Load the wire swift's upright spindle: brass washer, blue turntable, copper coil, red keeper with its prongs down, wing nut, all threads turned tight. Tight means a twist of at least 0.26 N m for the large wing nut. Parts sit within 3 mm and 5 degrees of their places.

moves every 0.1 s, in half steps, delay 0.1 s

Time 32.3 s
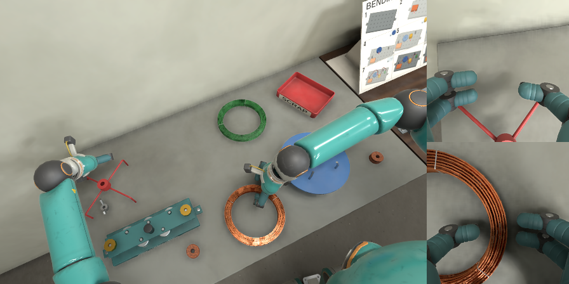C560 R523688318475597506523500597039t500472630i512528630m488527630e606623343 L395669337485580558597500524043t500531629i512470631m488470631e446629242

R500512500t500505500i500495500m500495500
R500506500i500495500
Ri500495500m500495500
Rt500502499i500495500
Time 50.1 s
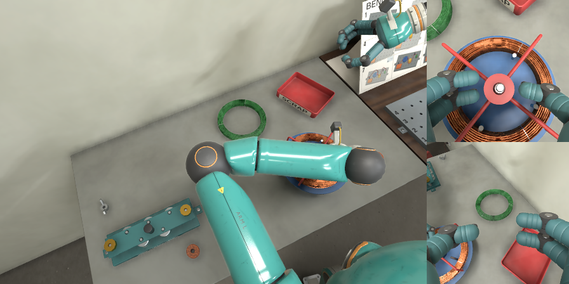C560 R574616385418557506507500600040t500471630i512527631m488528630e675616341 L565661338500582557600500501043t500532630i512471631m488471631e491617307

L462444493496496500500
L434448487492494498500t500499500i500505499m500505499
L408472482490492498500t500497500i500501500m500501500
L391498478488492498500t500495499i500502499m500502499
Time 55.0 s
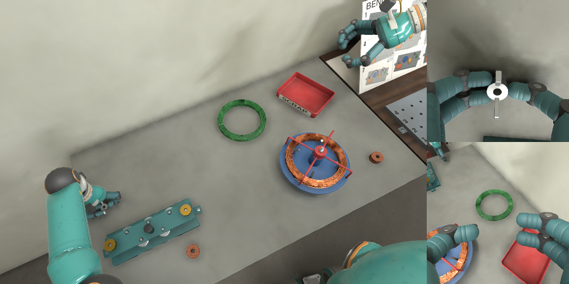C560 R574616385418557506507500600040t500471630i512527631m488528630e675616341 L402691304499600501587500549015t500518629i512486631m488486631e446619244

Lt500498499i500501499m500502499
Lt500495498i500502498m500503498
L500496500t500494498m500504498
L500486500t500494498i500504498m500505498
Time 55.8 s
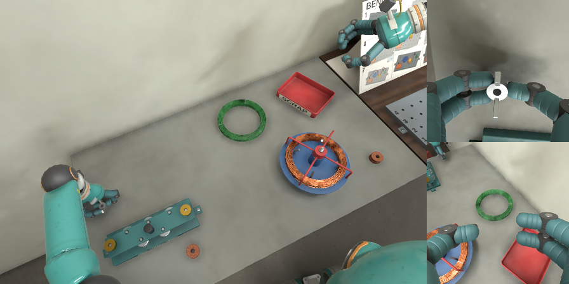C560 R574616385418557506507500600040t500471630i512527631m488528630e675616341 L403687304499600501587500550013t500517629i512487631m488487631e446618244

L576458514500482500500
L598464518500478500500
L611470522500476500500
L613474523500474498500
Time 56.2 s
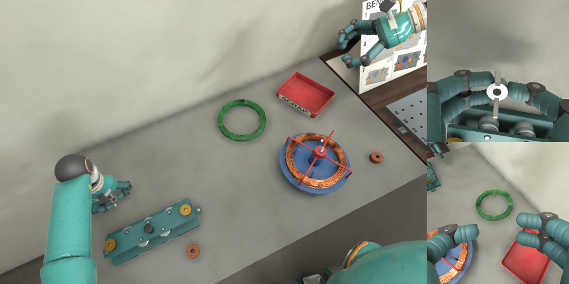C560 R574616385418557506507500600040t500471630i512527631m488528630e675615341 L418678307499600501580500560013t500517629i512487631m488487631e447611238

L615478523500472498500
L615478523502472498500
L617476523502472498500e502492516
L617476521500472498500e503496526
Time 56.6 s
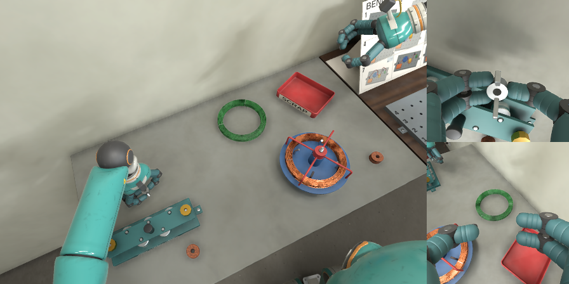C560 R574616385418557506507500600040t500471630i512527631m488528630e675616341 L442673312499600501567500575013t500517629i512487631m488487631e447609237

L615478521500474500500e503504538
L615478523500474500500e503508544
L615476523500472498500e507506556
L615478523500472498500
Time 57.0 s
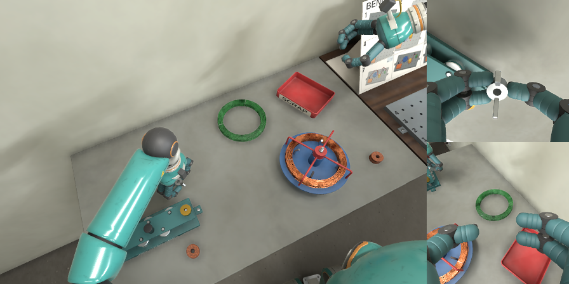C560 R574616385418557506507500600040t500471630i512527631m488528630e675615341 L467668317499600502551499586013t500517629i512487631m488487631e448609245

L615478523500472498500
L615476523500472500500
L615476521500472500500
L615478521502472498500
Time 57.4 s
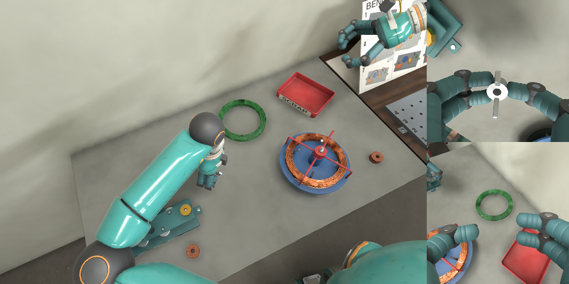C560 R574616385418558506507500600040t500471630i512527631m488528630e675615341 L492663322499600501532499595013t500517629i512487631m488487631e451611260

L615478523502472498500e544494585
L615478523500474500500
L615476523500474500500
L615478521500472498500
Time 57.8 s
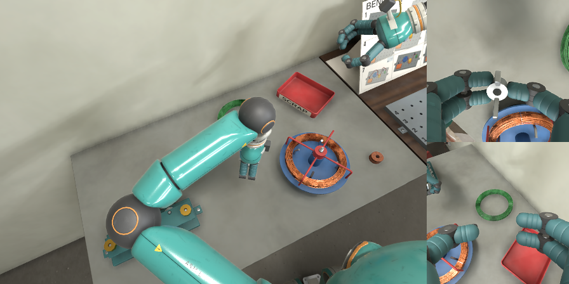C560 R574616385418558506507500600040t500471630i512527631m488528630e675615341 L517658327499600501513499599013t500517629i512487631m488487631e461611280

L615478521502472498500
L615478521502472500500
L613478521500474500500
L609482522500476498500
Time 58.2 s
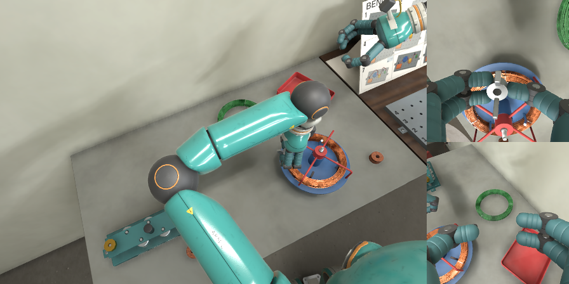C560 R574616385418558506507500600040t500471630i512527631m488528630e675615341 L542653332499600501492498600013t500517629i512487631m488487631e478608297

L592490518502478498500e579480540
L574496514502482500500
L546504509502488500500
L522512506
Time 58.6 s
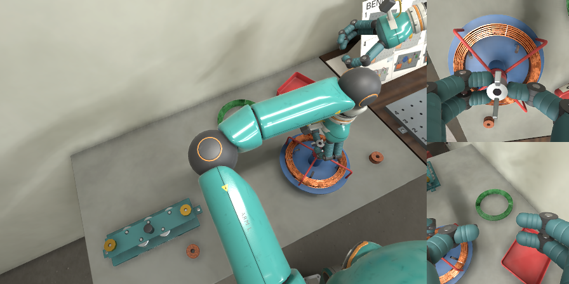C560 R574616385418558506507500600040t500471630i512527631m488528630e675616341 L562651336499600501476499597013t500517629i512487631m488487631e495605307

L506510502
L500504500500500498500
hold
hold
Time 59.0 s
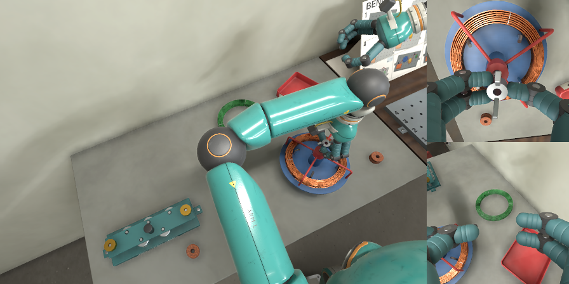C560 R574616385418557506507500600040t500471630i512527631m488528630e675616341 L565652337499600502474498596013t500517629i512487631m488487631e498605308

L500502500496500498500
L500506500492500498500
L500514500490500498500
L500520500492498496500
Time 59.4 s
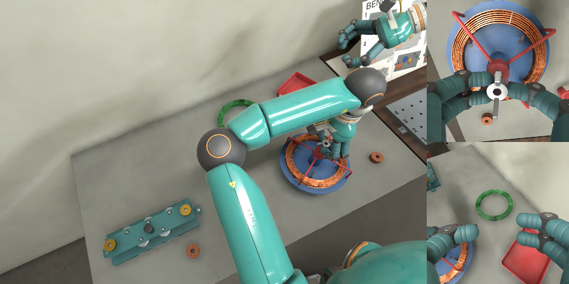C560 R574616385418557506507500600040t500471630i512527631m488528630e675616341 L565653336500600499474501596013t500517629i512487631m488487631e498606308

L500520500
L500514500
Lt500496499i500505497m500506497
hold
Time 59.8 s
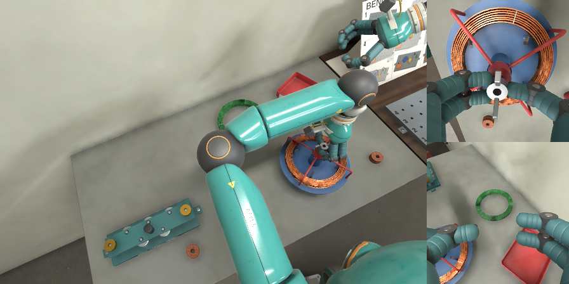C560 R574616385418557506507500600040t500471630i512527631m488528630e675616341 L566657336502600495473505596013t500517629i512487631m488487631e497609309

L500502500
hold
hold
hold
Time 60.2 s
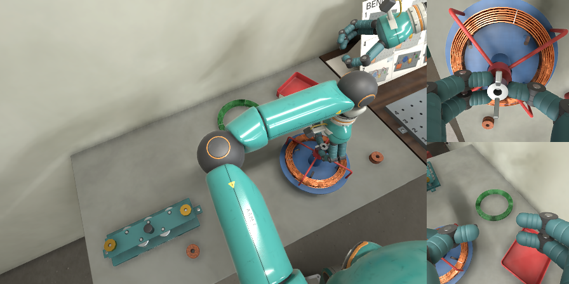C560 R574616385418557506507500600040t500471630i512527631m488528630e675616341 L566657336502600495473505596013t500518630i512487631m488487631e497609309

L500502500t500494497i500507496m500507496
L500506500t500493497
L500508500m500508496
L500508500500508500500i500507496
L500506498500548500500
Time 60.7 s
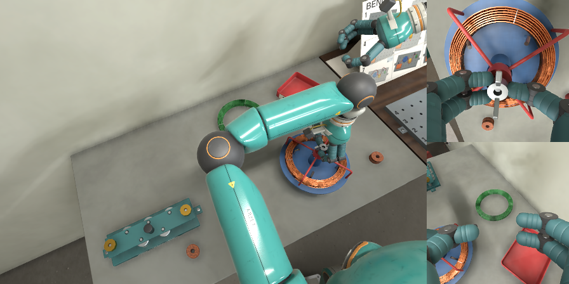C560 R574616385418557506507500600040t500471630i512527631m488528630e675616341 L566658336502600495473505596013t500517629i512487630m488487631e497610309

L500506498498588502500
L500504500498608502500
L500504500498614500500
L498504498500616500500e504502502
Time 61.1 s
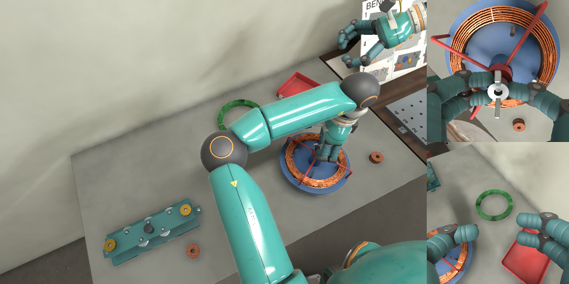C560 R574616385418557506507500600040t500471630i512527631m488528630e675616341 L566658336499600495526506597013t500518629i512487630m488488630e499611310

L498504498500608500500t500494498i500505497m500505497e502482498
L498504498498568500500t500498499i500502499m500502499
L500502498t500501500i500499500m500499500
L498502498500504500500t500502500i500498500m500498500
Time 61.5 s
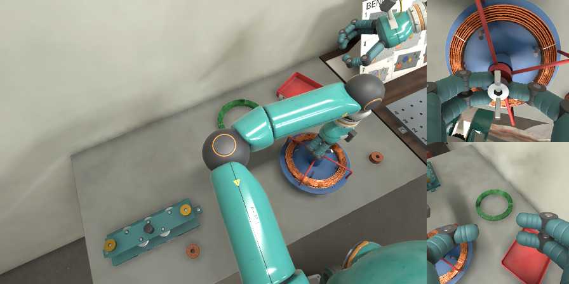C560 R574616385418557506507500600040t500471630i512527631m488528630e675615341 L565658336496600497582505557013t500518629i512487630m488488630e500609310

L498500498t500503500i500496500m500496500
L500498498t500504500i500495500m500495500
L500496500t500512501i500487500m500486500
L500492500t500517505i500480506m500479506
